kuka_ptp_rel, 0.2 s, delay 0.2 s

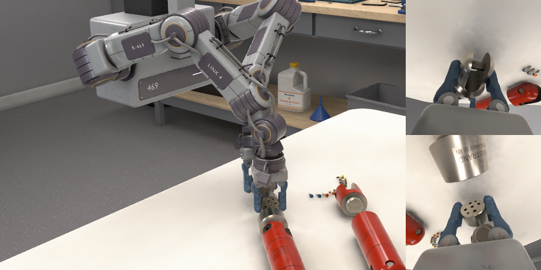R joints 117 -14 10 79 3 -37 -122, 453 -90 41, 0 0 -100, -67 -74 -1, 37. L joints 114 -9 48 98 36 -1 -18, 377 -32 46, 25 -18 -95, 57 82 0, 44. Torso joints 397. Base. Camera 1315 -1137 700, -67 66 -34, 71 70 -4

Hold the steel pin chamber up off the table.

R: PTP_REL {A1 5.41, A2 3.54, A3 4.37, A4 5.64, A5 1.63, A6 -0.74, A7 9.00}
R: GRIP(27.8)
L: PTP_REL {A1 4.16, A2 3.10, A3 4.57, A4 3.62, A5 6.90, A6 -2.41, A7 10.75}
L: GRIP(35.5)
